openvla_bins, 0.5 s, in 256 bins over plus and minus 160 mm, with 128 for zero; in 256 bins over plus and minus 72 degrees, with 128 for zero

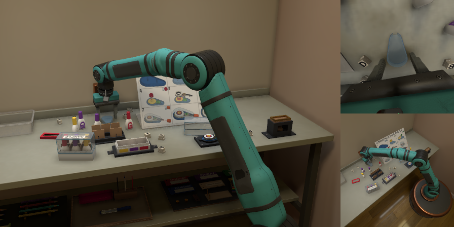R -294 16 1687, -4 87 49, -92 16 -35, 67. Camera 661, -1 -93 -37

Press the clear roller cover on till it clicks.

128 120 124 128 128 128 97
